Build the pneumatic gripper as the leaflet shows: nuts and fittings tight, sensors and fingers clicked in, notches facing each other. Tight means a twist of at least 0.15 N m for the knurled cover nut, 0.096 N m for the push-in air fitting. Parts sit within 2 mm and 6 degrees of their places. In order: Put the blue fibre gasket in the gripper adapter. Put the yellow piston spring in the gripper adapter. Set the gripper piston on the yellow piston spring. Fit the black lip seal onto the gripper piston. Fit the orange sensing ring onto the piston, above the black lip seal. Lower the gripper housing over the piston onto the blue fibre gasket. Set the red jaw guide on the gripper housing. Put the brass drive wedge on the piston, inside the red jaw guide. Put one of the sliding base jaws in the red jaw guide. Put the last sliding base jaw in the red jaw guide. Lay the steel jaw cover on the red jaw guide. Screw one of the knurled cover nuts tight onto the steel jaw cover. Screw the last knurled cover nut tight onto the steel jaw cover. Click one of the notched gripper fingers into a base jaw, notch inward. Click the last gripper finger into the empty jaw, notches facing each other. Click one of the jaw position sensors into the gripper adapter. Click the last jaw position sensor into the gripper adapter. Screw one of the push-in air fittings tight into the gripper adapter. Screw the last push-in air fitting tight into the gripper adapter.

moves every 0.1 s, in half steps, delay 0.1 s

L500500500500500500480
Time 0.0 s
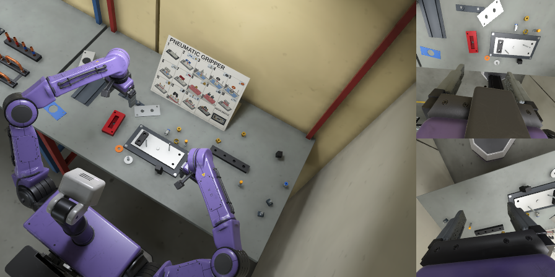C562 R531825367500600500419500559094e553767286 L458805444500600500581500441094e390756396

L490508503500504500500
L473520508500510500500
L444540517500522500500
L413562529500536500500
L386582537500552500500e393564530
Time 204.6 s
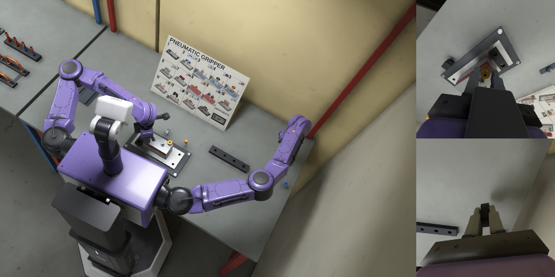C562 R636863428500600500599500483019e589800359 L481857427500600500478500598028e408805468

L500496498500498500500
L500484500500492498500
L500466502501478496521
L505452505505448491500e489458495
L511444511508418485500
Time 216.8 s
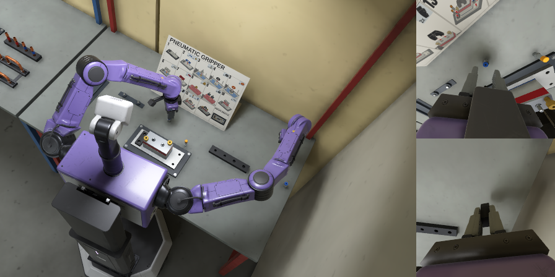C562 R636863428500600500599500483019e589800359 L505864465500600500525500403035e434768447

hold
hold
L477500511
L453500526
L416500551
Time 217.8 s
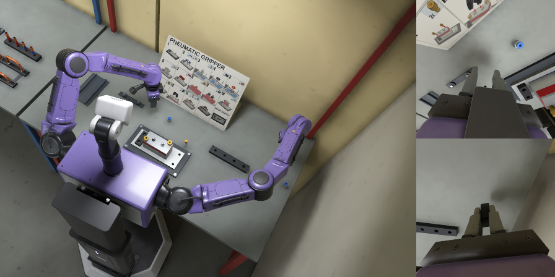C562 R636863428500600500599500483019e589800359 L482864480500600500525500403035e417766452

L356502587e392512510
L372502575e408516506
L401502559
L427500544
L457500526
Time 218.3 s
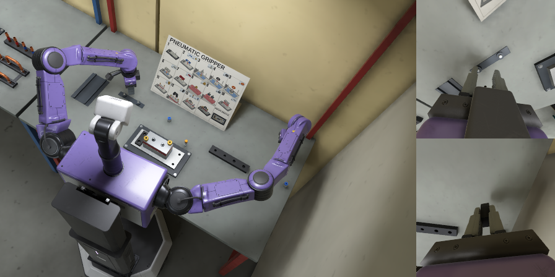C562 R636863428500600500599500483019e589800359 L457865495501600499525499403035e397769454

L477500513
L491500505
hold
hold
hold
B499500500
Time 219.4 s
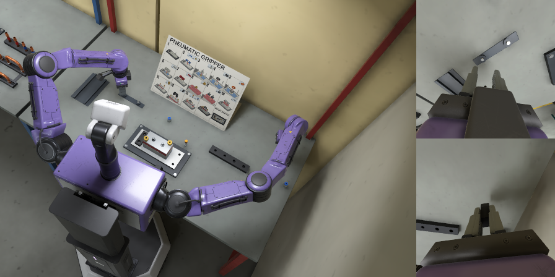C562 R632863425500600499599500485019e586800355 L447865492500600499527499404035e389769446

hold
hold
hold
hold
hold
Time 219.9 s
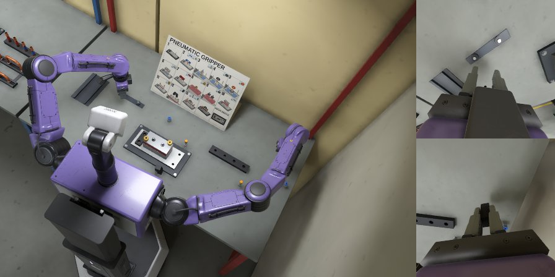C562 R633864418500600499599500483019e584800348 L450866488499600499525499403035e390769444

hold
hold
hold
hold
hold
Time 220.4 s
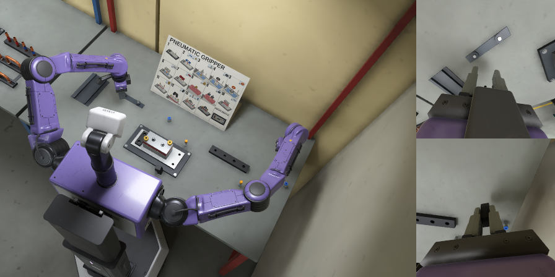C562 R632863418500600500599500483019e584800349 L449865488500600500525500403035e389769444

hold
hold
hold
R478494501500506500500 B500500500
R450490500500514500500
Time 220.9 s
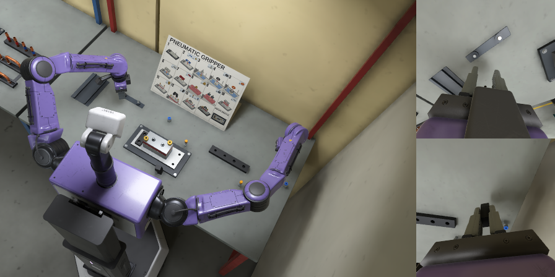C562 R632863417500600500599500483019e584800349 L448865487500600500525500403035e389769444

R408482504500528500500
R372476504500540500500
R343470506500552500500
R327466506500562502500
R319466507500572502500
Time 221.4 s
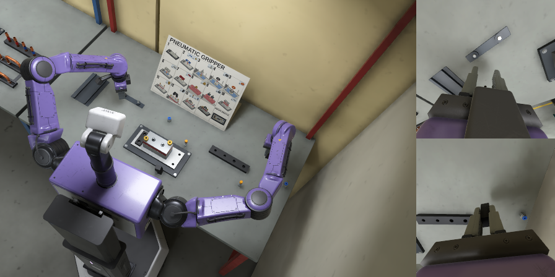C562 R616860418501600500594499466019e585799340 L448865487500600500525500403035e389769444

R315464508500578502500
R315466506500582502500
R315466506498584502500
R315466506498586502500
R315464506500588502500
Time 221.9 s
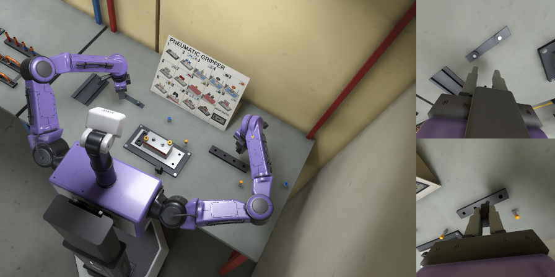C562 R581854420501600500566500425019e585797336 L448865487500600500525500403035e389769444

R315466506500590502500e493484553
R315466506500590502500
R315466506500588502500
R315468508500584502500
R315472508500580502500
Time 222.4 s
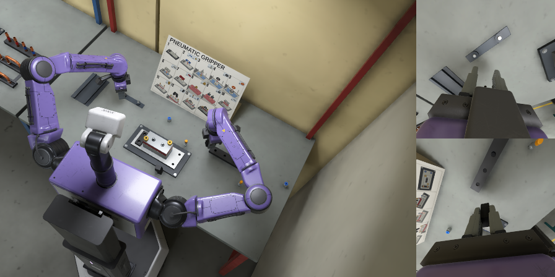C562 R547847421501600500514500401019e583794345 L448865487500600500525500403035e389769444

R315474508500576502500
R325480506500568502500
R341486504500558502500
R365502503501546504500
R392518504501536504500
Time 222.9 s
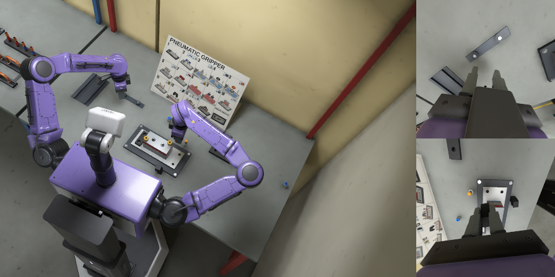C562 R514843422501600500467501406019e575788366 L448865487500600500525500403035e389769444

R426532501501526504500
R456538502
R478530501500508502500
hold
hold
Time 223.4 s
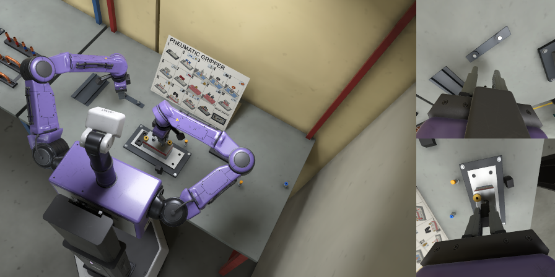C562 R500847423500600500451500413019e570790376 L448865487500600500525500403035e389769444

hold
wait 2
R502502500
R502506498
R502510498
R502514498500502500500
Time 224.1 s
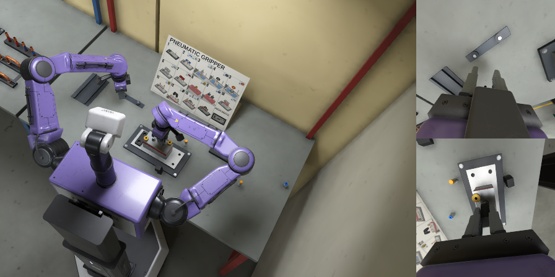C562 R499849423500600500451500413019e570790377 L448865487500600500525500403035e389769444

R500514498
R500514500
R500514500
R500514500
R500514500
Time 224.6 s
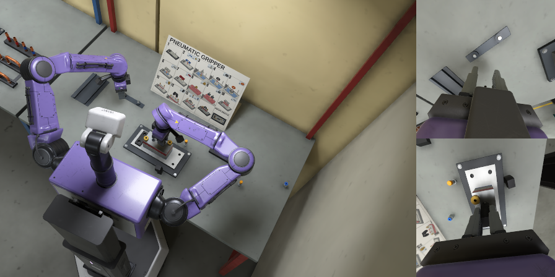C562 R499851422500600500450500413019e570792377 L448865487500600500525500403035e389769444

R500514500
R500514500
R500514500
R500514500
R500518500
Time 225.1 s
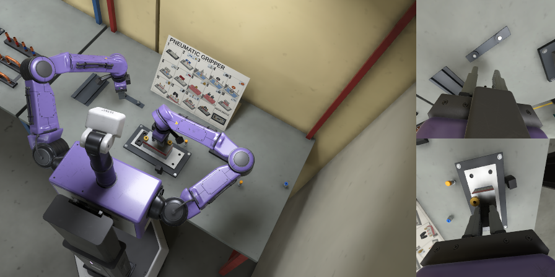C562 R499854423500600500450500413019e570793377 L448865487500600500525500403035e389769444

R500522500
R500500502
hold
hold
R500498500
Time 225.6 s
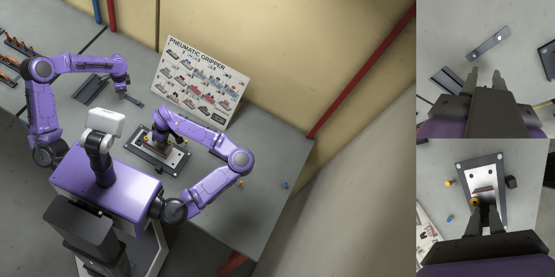C562 R499854423500600500450500413019e570793377 L448865487500600500525500403035e389769444

hold
hold
R500496498
hold
R500494500
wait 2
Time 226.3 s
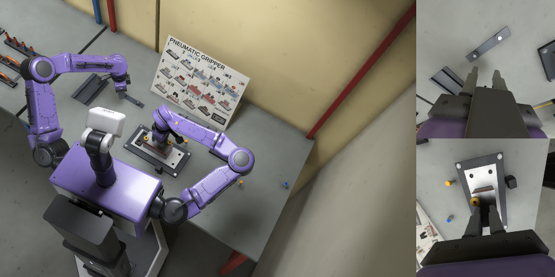C562 R499854423500600500450500413019e570793377 L448865488500600500525500403035e389769444

R500500498
hold
hold
hold
R500498500500500500510 L508494485500512500503
R500500500 L520486465500528500500
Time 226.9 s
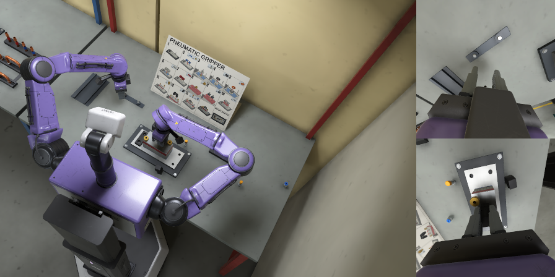C562 R499854423500600500450500413019e570793377 L448865487500600500525500403035e389769444

L536474437500556500500
R500496498 L551464413500580500500
R500478498 L559456396500604500500e491490489
R502454498 L562454387500620500500e491496495
R510430497 L560454389500628500500e494502501
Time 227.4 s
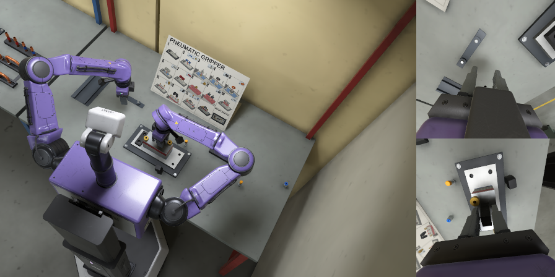C562 R499853422500600500450500413029e570792377 L455860476500600500489500401038e389767442

R521420493 L559456392500632500500e502504504
R544436482498500500500 L557458396498632500500e509506507
R571462473 L556460400498634500500e515510510
R600494459 L556460402498634500500e522510511
R625516452 L554460404500634500500e526512513
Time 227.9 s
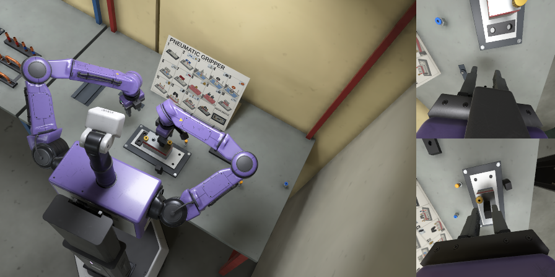C562 R504841421500600500450500413029e573788371 L466852456500600500418500443038e389768442

R640530444 L554462404500634500500e532512514
R647538439 L554464404500632500500e540514517
R651542436 L554470404498632500500
R651544436 L554474402498634500500
R653546438 L556480400498634500500
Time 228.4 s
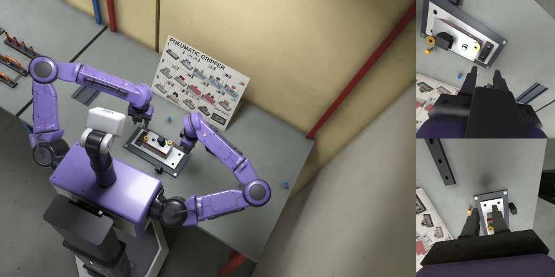C562 R530846411499600500450500413029e584794346 L477845438499600501404499527038e396770445

R653546438 L557484396498634498500
R653546436 L561492391498632498500e586534513
R653544436 L562502389498632498500e596542512
R651544436 L561524391498628500500e604554511
R647542439 L557546398498620500500e604564507
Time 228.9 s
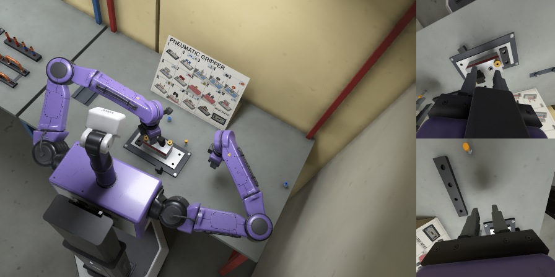C562 R559854399499600500450500413029e584806319 L488842418500600500460499591038e411774447

R634540445 L547562413498604498500e593570504
R615534453 L539568430500586498500e579568502
R590526464 L528560448500562498500
R565518474 L519548463500540498500
R540512483 L511530478500522498500
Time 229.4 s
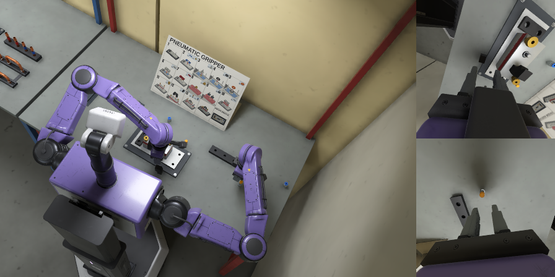C562 R583861390499600500450500413029e580815306 L497852402499600500526500597038e428786448

hold
hold
hold
hold
R498518502500492498500 L498520500
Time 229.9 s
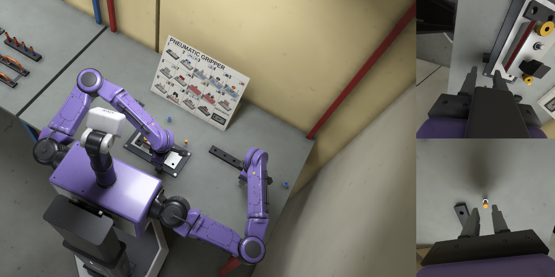C562 R588862388499600500450500413029e579816305 L499856399500600500535500594038e431789448

R496536502500486498500 L498540500498498500500
R496554502500486498500 L498568500
R498560502502488500500 L498586500e509552511
R498554502 L498590500500498500500e513556508
R500542500 L498582500
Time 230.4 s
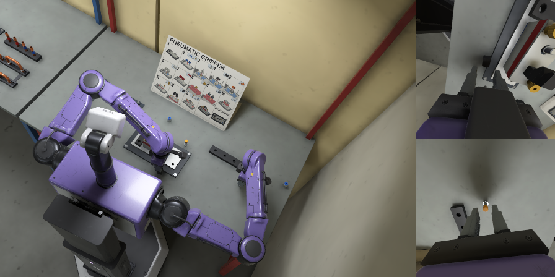C562 R588869388500600500456500410029e579816305 L498864400500600499534501594038e432793449

L498562500
R500512500500500500500 L498544500
L498526500
hold
hold
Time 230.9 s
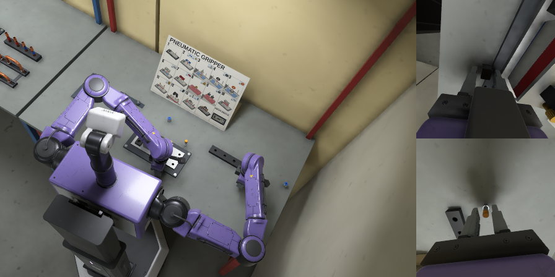C562 R588874388500600500457500410029e579816304 L498876400500600500534500594038e434800450

hold
hold
R498500500500500500471
hold
hold
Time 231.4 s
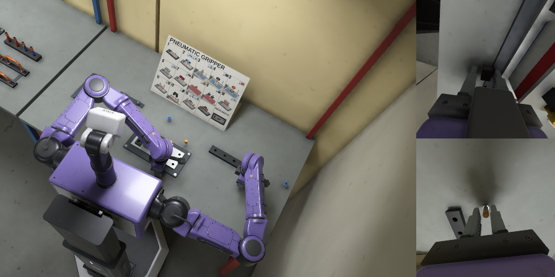C562 R588874388500600500457500410012e579816305 L498877400500600500534500594038e434801450

R500500500
L500500500500500500462
hold
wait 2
R500492500
R500480500
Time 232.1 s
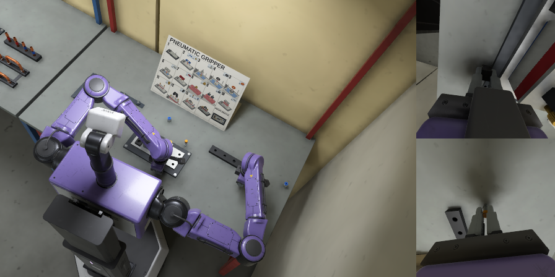C562 R588874388500600500457500410012e579816305 L498877400500600500534500594019e434801450

R500460500 L500490500
R498442500 L500476500
R498434500 L500452500
R498436500 L500428500
R500450500 L500410500e485452496
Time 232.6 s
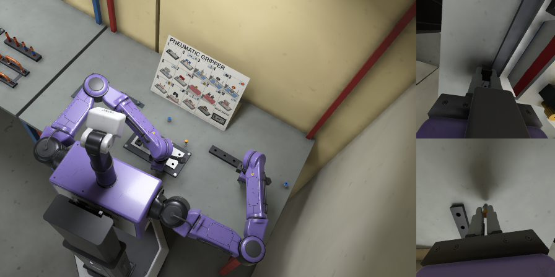C562 R588867388500600500457500410012e579816304 L498874400500600500534500594019e434799449

R500468500 L498402500e485446492
L498406500e485452492
L500420500
L500440500
L500464500
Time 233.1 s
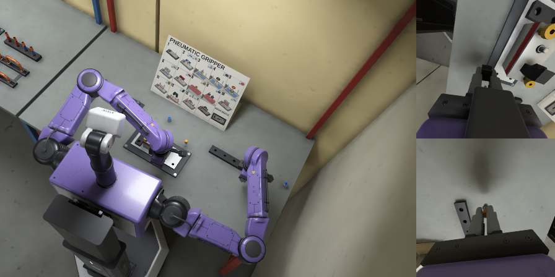C562 R588861388500600500457500410012e580815305 L498857400500600500534500594019e431790448

hold
hold
hold
hold
L499490506500482500500
